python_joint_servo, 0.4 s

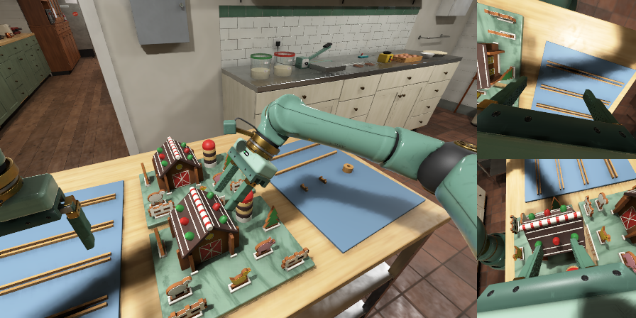R joints 85 55 -70 102 135 -83 -23, 507 -167 139, 1 64 -77, 100 -1 0, 54. L joints 99 34 -72 107 145 -136 -56, 471 141 180, 0 1 -100, 0 100 1, 110. Torso joints 265. Base. Head -26 34. Camera 177 -39 478, 74 -36 -56, -44 -90 0
right.servo_j([1.486, 0.960, -1.223, 1.785, 2.357, -1.453, -0.410])
right.gripper.move(0.054)
left.servo_j([1.730, 0.598, -1.262, 1.861, 2.524, -2.374, -0.984])
left.gripper.move(0.110)
torso.move(0.265)
base.move(0.000, 0.000, 0.000)
head.move(-0.451, 0.599)

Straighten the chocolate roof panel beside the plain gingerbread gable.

right.servo_j([1.481, 0.961, -1.219, 1.786, 2.356, -1.447, -0.415])
right.gripper.move(0.047)
head.move(-0.449, 0.600)
